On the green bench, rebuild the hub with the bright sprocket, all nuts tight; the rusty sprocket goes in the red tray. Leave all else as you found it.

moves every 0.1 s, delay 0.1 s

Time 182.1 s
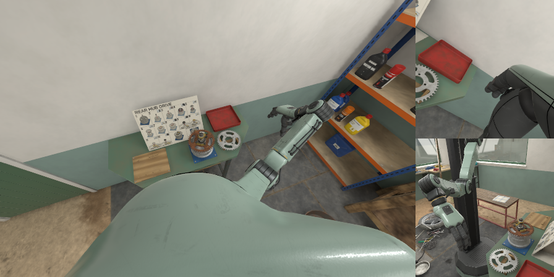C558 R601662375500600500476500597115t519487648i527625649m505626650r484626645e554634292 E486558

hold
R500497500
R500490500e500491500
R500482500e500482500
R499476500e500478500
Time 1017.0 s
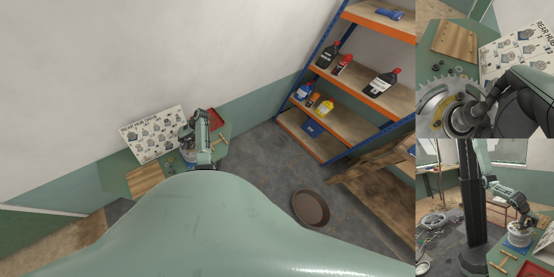C558 R470712375509600502402509485001t522541629i525569631m508552577r486549570e499647300 E497558

R498499499499457500500t500497500i500504500m500500503r500500502
R498500499499456500500t500498500m500500504r500499503
R499501498500456500500i499502500m500500507r500499506
R499501497500458499500m500500507r500499506
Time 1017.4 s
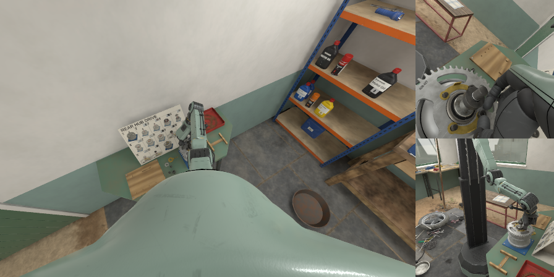C558 R469712375505600507431509428005t522539629i525573631m508552581r486549572e493636313 E497558

R500501498500464499500t500501500m500500506r500500505
R500500499500479500500m500500504r500500503
Rr500500502
R500500500m499501502
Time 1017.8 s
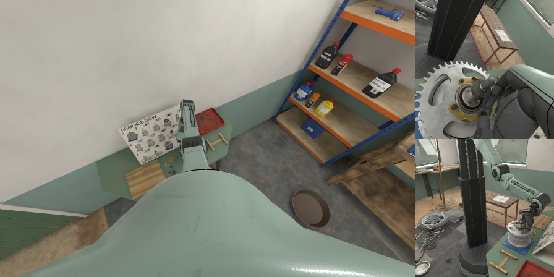C558 R469712374502600509468509406004t522539629i524573631m508552588r486548578e489631318 E497558

hold
Rt500502500i501497500
R500500500500501499500t500505500i501494500
hold
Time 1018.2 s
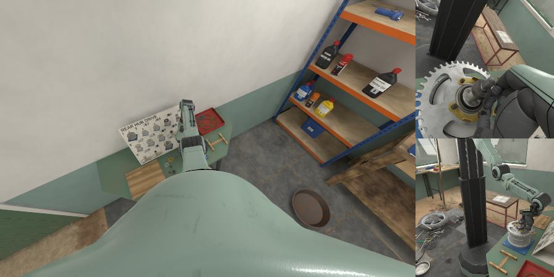C558 R469712374502600509467509406003t522540629i524572631m507553589r486548579e489630318 E497558

R500500500500502500500t500499500i500494500
R500500500500504500500t500501498i500498498
R500501500500509500500t501505497i501495497m501500497r500501498
R500501502500517500500t501509495i501493495m501500496r500500496
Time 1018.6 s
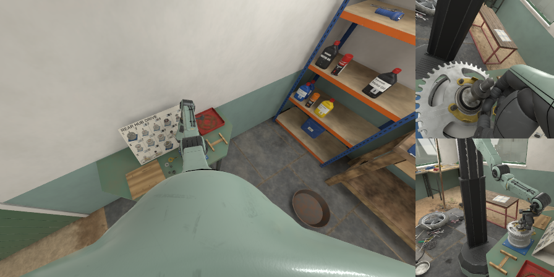C558 R469712374503600509462509408001t522540629i525568631m508553589r486548579e490631318 E497558

R501500502500529500500t501510496i501492496
R501500502500539501500i502491496m500500496r500500497
R501500502500543501500m500500496r500500497
R502501502500544500500i502491495m500500496r500501497
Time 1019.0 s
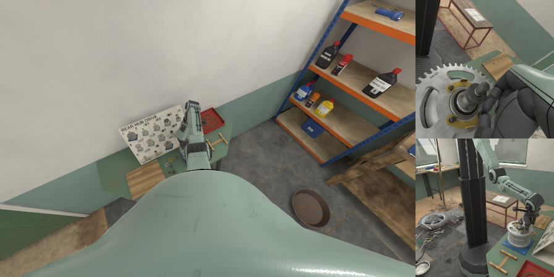C558 R469712375507600506424509436000t522541629i525568631m508553584r486549575e496640309 E497558

R502501502500545500500m500500496r500501497
R502501502501543500500m500500496r500501497
R502501501501527501500
R501501500501510501500m500501497r500501497
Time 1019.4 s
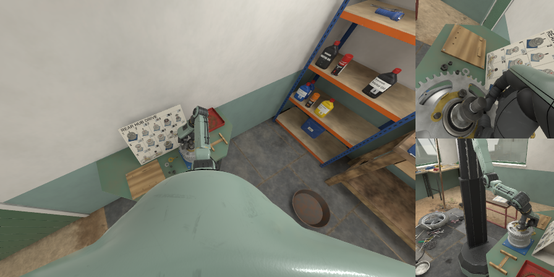C558 R470712375509600501401509493000t522542629i525569631m508553579r486550571e500650296 E497558

hold
hold
R501499500t502508496i501493496r500501499
R501498500500496500500t500503499i500497499
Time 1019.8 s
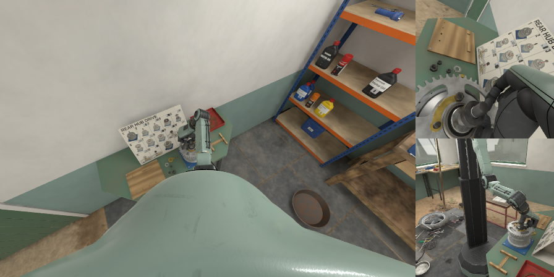C558 R470712375508600501400508498001t522542629i525569631m508554576r486551568e500650295 E497558

R499497499500481499500t500499500i500501500r500500501
R499497499500464499500r500499501
R499498499500457500500t500498500
R499499498499456500500t500497500i500503500m500499502r500499502
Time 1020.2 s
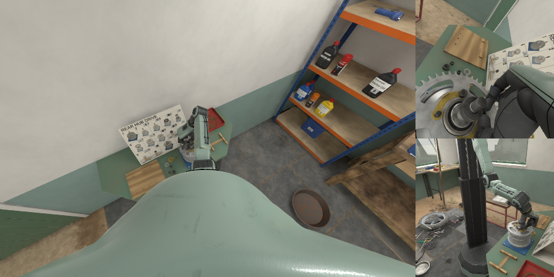C558 R470711375508600505408509462002t522541629i525570632m508554576r486551569e497643306 E497558

R499501498499457500500t500497500i499504500
R499501498499458500500t500499500i499504500m500499504r500499503
R499502497500458499500m500500507r500499505
R500501498500471499500i500500499m500500507r500499507
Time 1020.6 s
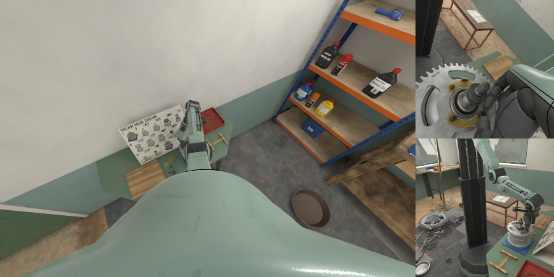C558 R469712374504600508450509414006t522538629i524574631m508553580r486549572e490632317 E497558

R500500500500488500500m499500507r500499506
R500500500m499500505r500500504
hold
Rr500500501
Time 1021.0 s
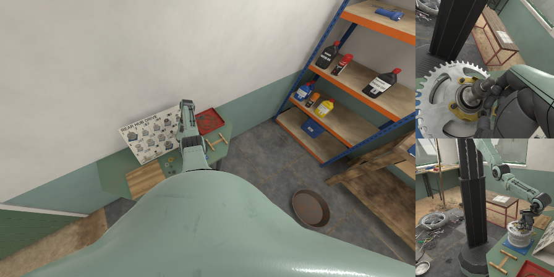C558 R469712374502600509468509406005t522539629i524574631m508552588r486548579e489630318 E497558

hold
Rt501503499i500498500
R500500500500501499500t500505499i500495500
R501500500500502500500
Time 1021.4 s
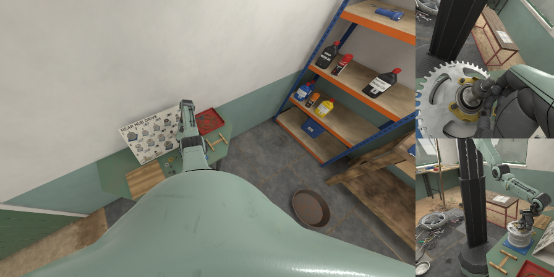C558 R469712374502600509467509406004t522540629i524573631m507553589r486548579e489630318 E497558

R501500500500502500500t500499500i500495500
R500500500500503500500i500495500
R499500500500508500500t501501499i500498499
R500500501500517500500t501505498i501496497m500500497r500500497
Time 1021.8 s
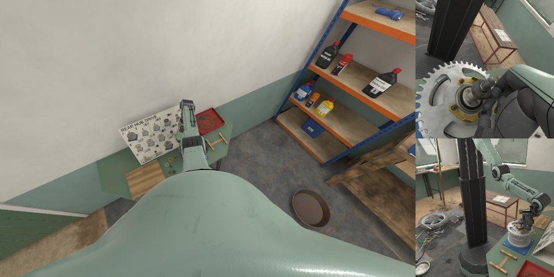C558 R469712374503600509463509408001t522540629i524568631m508553589r486548579e490631318 E497558

R500500502500530500500t501509496i501493495m501500496r500500496
R502501503500540500500
R502501503500543501500t501510496i502491496m500500496r500500497
R502500502500544501500t501509496i502491496m500500496r500500497
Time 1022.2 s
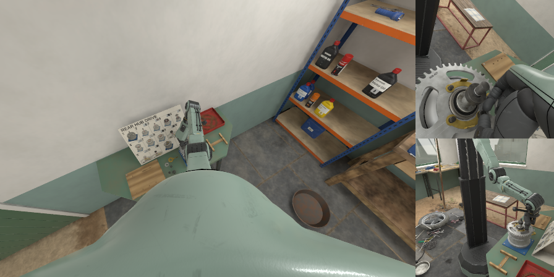C558 R469712375507600506424509436000t522541629i524569631m508553585r486548575e496640309 E497558

R502501502500544500500m500500496r500501497
R502501501500542500500m500500496r500501497
R502501500501527500500
R501501500501510500500m500500497r500501497
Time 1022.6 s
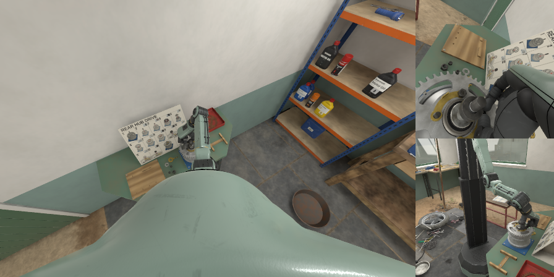C558 R470712375509600501401509493000t522542629i525569631m508553580r486549572e500650296 E497558

Rm500501497r500501497
hold
Rt501507496i501493496r500501499
R500499499t500503499i500497499m500500501r500500501
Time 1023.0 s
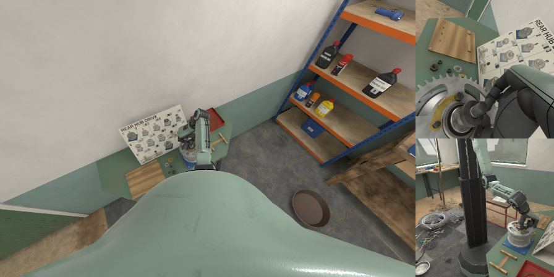C558 R470712375509600501400509497001t522542629i525569631m508554576r486551568e500650295 E497558

R500498499500498500500t500499500i500501500m500499501
R500497499500483500500m500499501
R499497499500466500500t500498500i500501500
R498498499500458500500t500498500i500503500m500500502r500499502
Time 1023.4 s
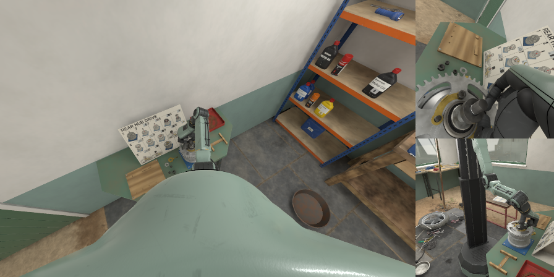C558 R470711375508600503405509471002t522541629i525569631m508553577r486550569e499646302 E497558

R499500499500456500500t500498500i499504500m500499507r500498506
R499501499499456500500m500500507r500499507
R499501498499457499500m500500507r500499506
R499501497500458499500m500500505r500500504
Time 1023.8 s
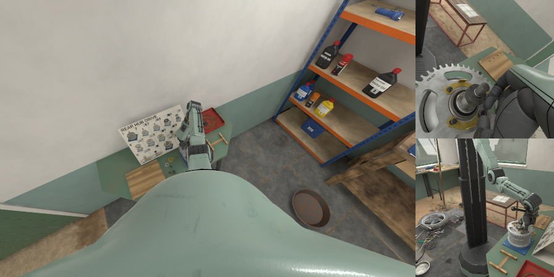C558 R469712374505600508443509419005t522539629i524573631m508552585r486549577e492634315 E497558

R500501498500469500500m500500504r500500503
Rt500501500
hold
R500500500500500499500
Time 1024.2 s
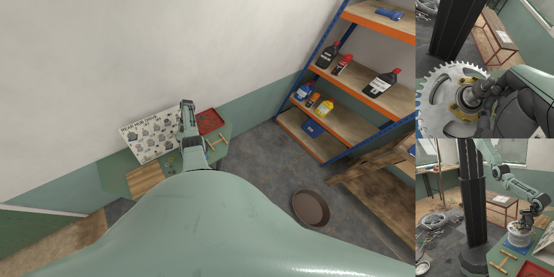C558 R469712374502600509467509406005t522539629i524574631m508552589r486549579e489630318 E497558

R500500500
R500500500500500500500i500499500m500500501
Rt500504500i500496500
Rt500505500i501494500
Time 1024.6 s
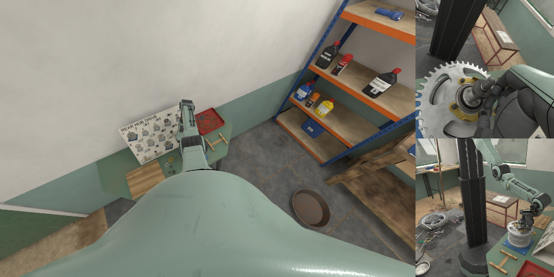C558 R469713374503600509467509406003t522540629i524572631m508552590r486549580e489630318 E497558

Ri501494500
Rt500499499i501494499
Rt501503497i501496497m500500499
Rt501510494i501491494m500500496r500500497
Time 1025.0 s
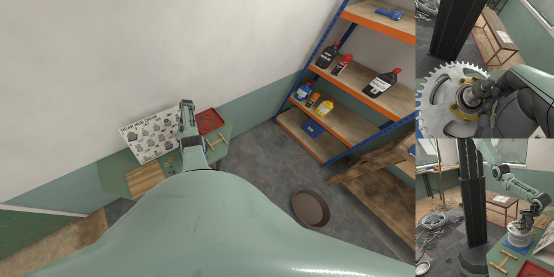C558 R469712374503600509467509406001t522540629i525568631m508552590r486549580e489630319 E497558

Rt502517491i502487491
Rt502517491i503486491m500500496r500500496
Rt502518491i503485491m500500496r500500497
R501500500500501500500m500500496r500500497
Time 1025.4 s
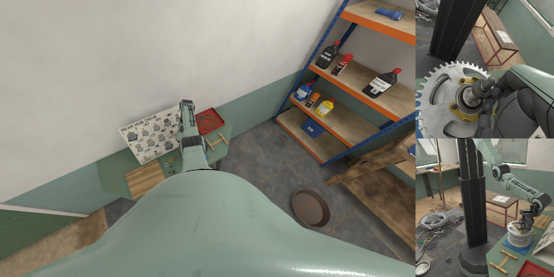C558 R469712374503600509467509406000t522541629i526568631m508552584r486549575e489630318 E497558

R501500500500502500500m500500496r500500497
R502501500500502500500m500500496r500501497
R502501500500505500500m500500496r500501497
R502501500500510500500
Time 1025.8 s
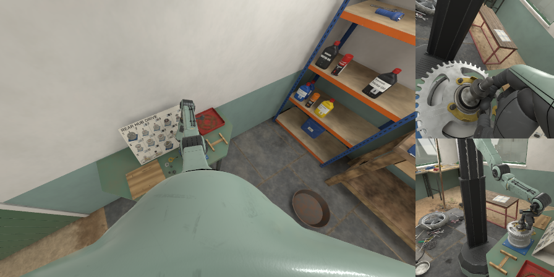C558 R469712374503600508462509408000t522542629i530568631m508552579r486550571e489630318 E497558

R502501501500522500500t503517491m500501497r500501497
R501501502500535500500
R502501502500542500500
R502501501500544500500m500501499r500501498
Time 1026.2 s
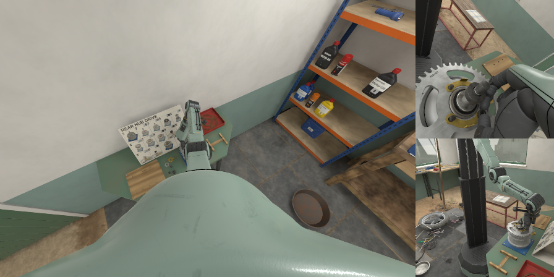C558 R469712375507600506425509434000t522542629i530568631m508553576r486550568e495638312 E497558

R502501501501545500500
R502501501501544500500
R501501500500537501500
R501501500500521501500
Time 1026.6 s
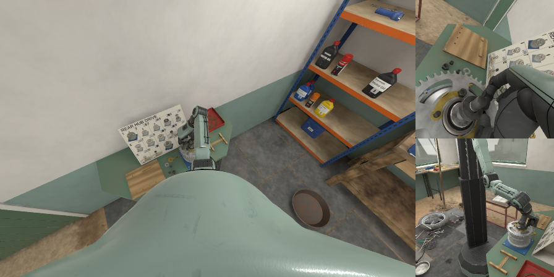C558 R470712376509600501401509491000t522542630i530568631m508554575r486551567e500649297 E497558

Rt505517490i498484490
hold
hold
Ri502485491
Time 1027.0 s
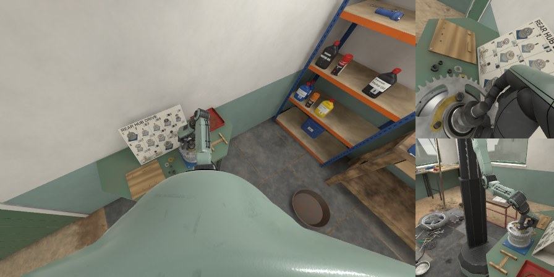C558 R470712375509600500400509497001t522542630i525568631m508554575r486551567e500650296 E497558

hold
R500500500t503511494i502491495
R500499499t500502499i501498499
R500498499500493500500t499499500i500501500
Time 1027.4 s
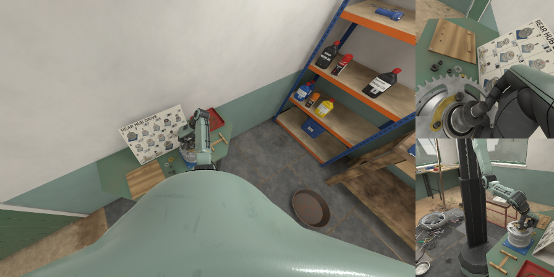C558 R470712375509600500400509497001t523541630i525568631m508554575r486551567e500650295 E497558

R499497499500476500500
R499497499500462500500t500498500i500502500
R499499499500457500500t500498500i500502500
R499500499500456500500t500496500i499505500m500499503r500499503
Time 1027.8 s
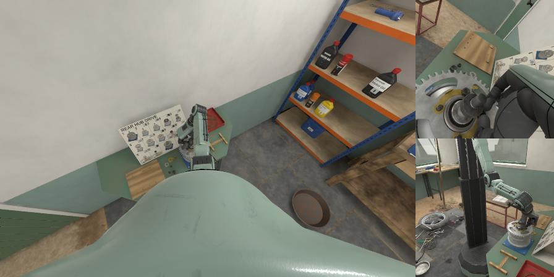C558 R470712375507600505414509450004t522540630i525570631m508554575r486551567e497642307 E497558

R499500498500457500500t500498500m500499506r500498505
R500501498500458499500t500500499i499502499m500500507r500497507
R500502498500461499500m500500507r500498507
R499501499499476500500m500500507r500499507
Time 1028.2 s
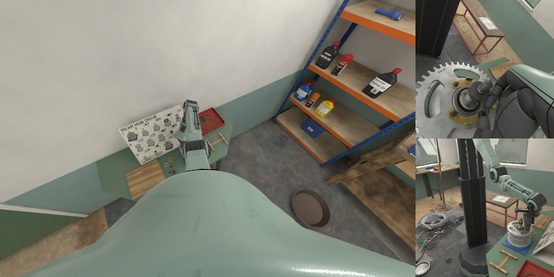C558 R469712374503600509461509409006t522538629i524574630m508553583r486548574e490632317 E497558

R500500500499492499500t500501500m500499506
R501499500500499499500
Rr500500501
hold
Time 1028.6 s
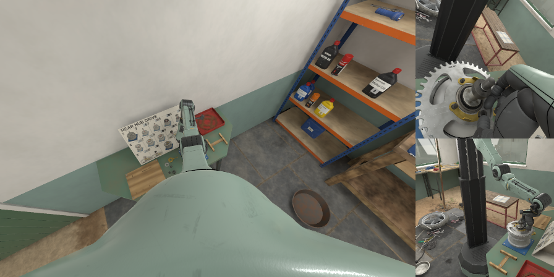C558 R469712374503600509467509406005t522539629i524574630m508552589r486548579e489630318 E497558

Rt500501500i500499500
Rt500505500i501495501
hold
R500500500t500499500i501495500
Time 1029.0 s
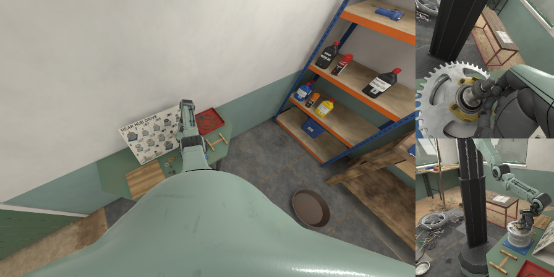C558 R469712374503600509467509406001t522541629i525570631m508552589r486548579e489630318 E497558

Rt500500499i500499499
Rt501506497i501494497m500500499r500501499
Rt502513494i502489494m500500496r500500497
Rt502517491i503486492r500500496
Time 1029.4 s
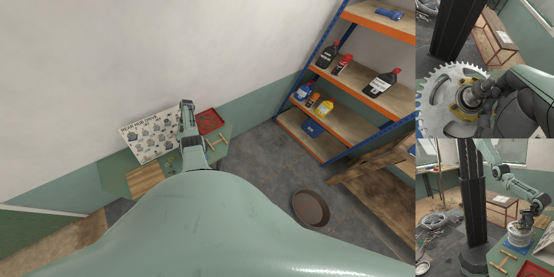C558 R469712374503600508467509406001t522541629i525569631m508553587r486548578e489630319 E497558

Rm500500496
R501501500500501500500t503517491i501485491m500500496r500500497
Rm500500496r500500497
R503501500500501500500i499485491m500500496r500501497
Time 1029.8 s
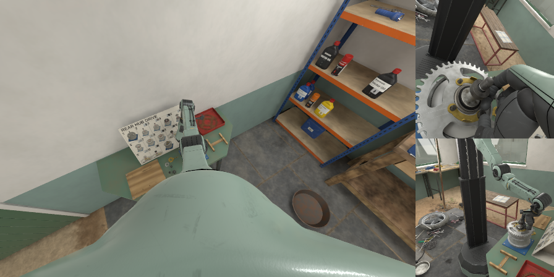C558 R469712374503600508466509406000t521541629i524568631m508553582r486548574e489630319 E497558

R501501501500503500500m500500496r500501497
R500501501500508500500
R500501500500514500500m500501497r500501497
R500501501501526500500
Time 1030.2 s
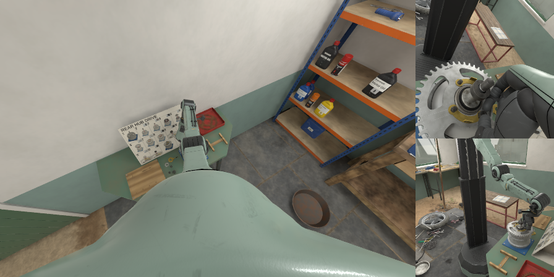C558 R470712374504600508455509411000t521541629i525568631m508553578r486549570e491631318 E497558

R500501502501537500500
R500501502500541501500m500501499r500502498
R500501503500540501500
R500501502500525500500
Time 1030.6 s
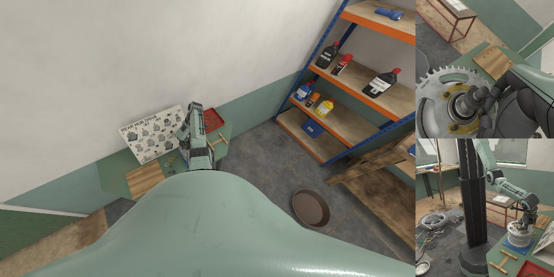C558 R469712375508600505414509450001t519542629i525568631m508554576r486552567e497642307 E497558

R500501502500509500500
R500501502t508518490
hold
Rt506514493i502488494
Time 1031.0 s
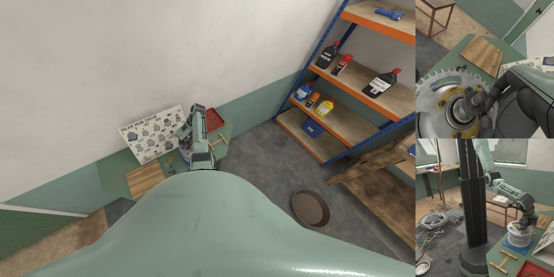C558 R470712375508600504411509456001t519542630i525568631m508554576r486552567e498643306 E497558

R500499502t502505498i501496498
R501498502t500499500i500501500
R501497502
R500497501t499498500i499501500
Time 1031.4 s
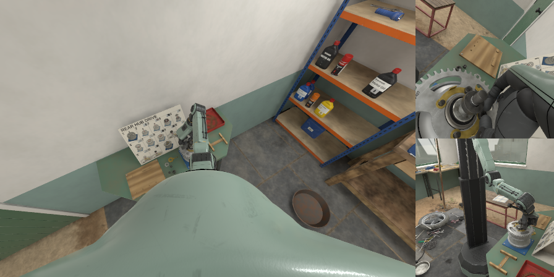C558 R470712375508600504410509456002t519541629i525570631m508554576r486552567e498643306 E497558

Rt499498500
R500501499500499500500t500496500i500503499
R500503499t501498500i500504500m500499504r500498503
R499504500500499500500t502499500m500499506r500498506
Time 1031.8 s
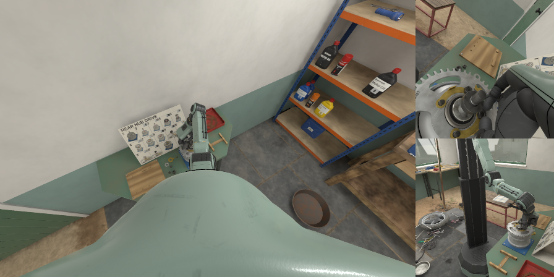C558 R470712375508600504411509456006t519538629i525573631m508554577r486551568e498643306 E497558

Rt502501500i499501500m500500507r500499506
Rt502501500m500500507r500499506
Rt502500499m500499505r500499504
Rr500499503
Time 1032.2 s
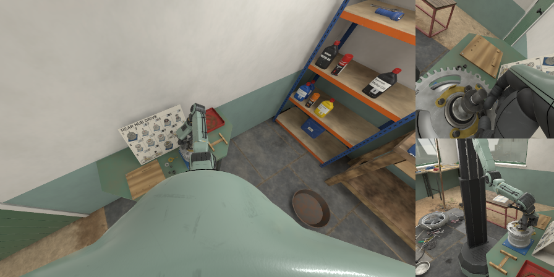C558 R469712375508600504411509455005t521539629i524574631m508553586r486549576e497643306 E497558

hold
R500499500
R500497500t501500501
R500497500t500500501m500500501r500500501
R500498500500501500500m499500502r500500502
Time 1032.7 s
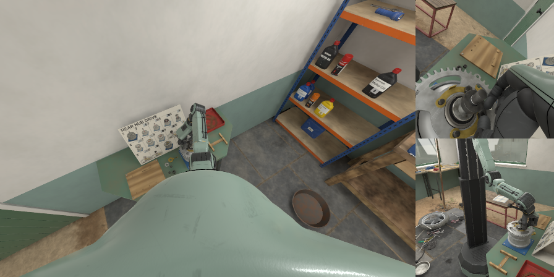C558 R470712375508600504411509455005t522539629i524574631m508552587r486549577e497643306 E497558

R500499500500502500500
R500500500500502500500m500500502
R500502500500502500500r500500501
R500504500500502500500
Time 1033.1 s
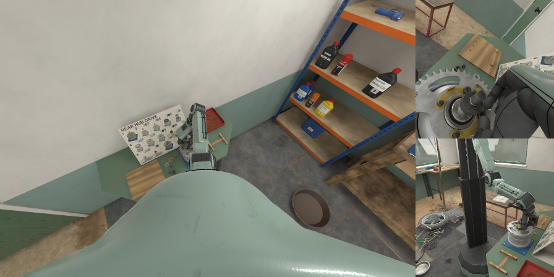C558 R470712375508600504410509458005t522539629i524574631m508552589r486549579e498643305 E497558

hold
hold
Rt500502500i500498500
Rt501505500i501495500
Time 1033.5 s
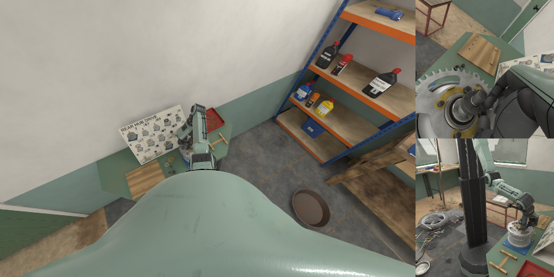C558 R470712375508600504409509459004t522539629i524573631m508552589r486549580e498643305 E497558

Ri501495500
Rt500500499i501494500
Ri500499499
Rt501506496i501494496m500500498r500500498
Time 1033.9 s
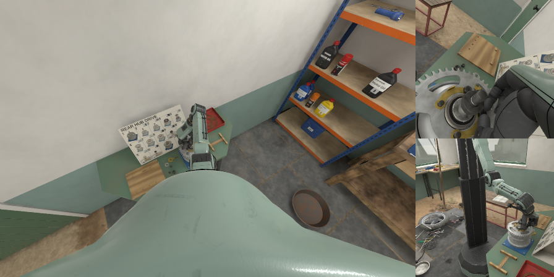C558 R469712375508600504409509459001t522541629i525569631m508552589r486549580e498643305 E497558

Rt502513494i502489493m500500496r500500496
Rt502517492i503486491
Rm500500496r500500497
R501500500500501500500i502484491m500500496r500500497
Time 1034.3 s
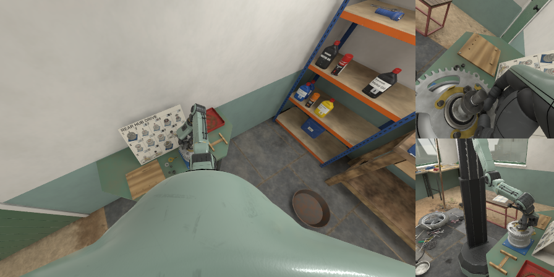C558 R469712375508600504409509459000t523541629i527569631m508552585r486549575e498643305 E497558

R501501499500502500500m500500496r500500497
Rm500500496r500501497
R501501500500503500500t502517491m500500496r500501497
R501501500500508500500
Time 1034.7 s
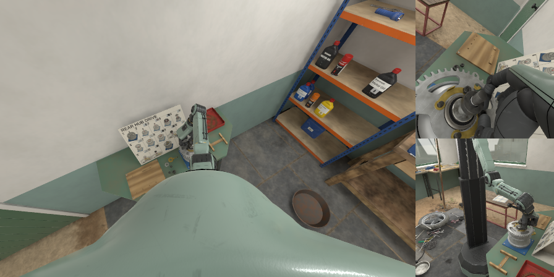C558 R470712375508600503408509462000t522542629i532567631m508553580r486550571e498644305 E497558

R501501500500513500500t503517491m500501497r500501497
R501501501501520500500
R500501501501526500500
R500501501500528500500t506517491i495486491m500501499r500501498
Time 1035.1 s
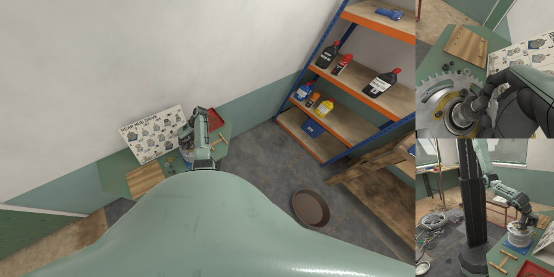C558 R470712375509600501401509490000t519542629i532567631m508553577r486551569e499649297 E497558

R500501502500527500500
R500500503501517500500t508517491
hold
Rt510517490
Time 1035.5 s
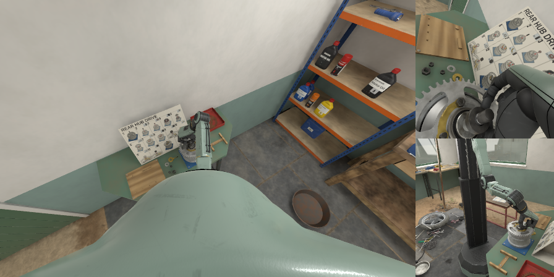C558 R470712375509600498401509514000t518542629i528568631m508554576r486552567e501653291 E497558

hold
R501501506t508513493i499488493
R501499506t503505498i500496498
R501498507501500500500t501500500i501500500
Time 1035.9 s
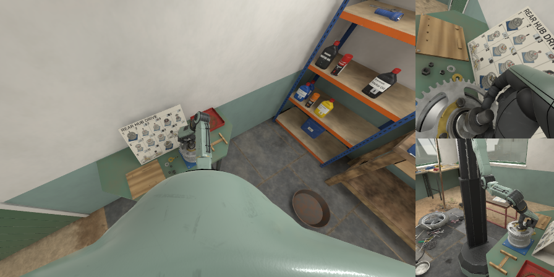C558 R470712375509600498401509514001t518541630i526568631m508554576r486552567e501653291 E497558

R501498507501492501500t500500499i501501500
R500497505501482501500t498499500i500501500
R500498501500475500500t499498500i500501500
R499500499500472500500t500496500i501502499
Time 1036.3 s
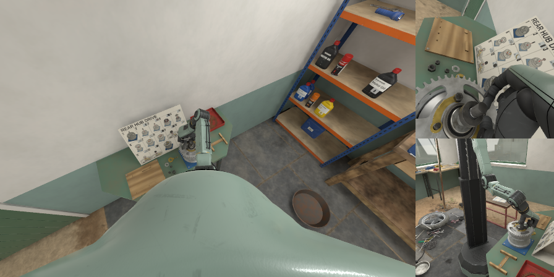C558 R470712375509600502401509490003t518540629i527571632m508554576r486552567e500649297 E497558

R498502498500472500500i501503499
R498502498500474500500t501498500i500504499m500499502r500499502
R500502499499483500500t502500500i498502500m500499506r500498506
R500501500t503501500m500499507r500498507
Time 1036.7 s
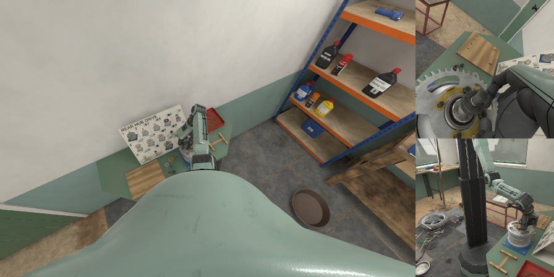C558 R470712375507600504411509455007t519538629i527574631m508553579r486550570e498643306 E497558

R500500500i498500500m500499506
hold
hold
hold
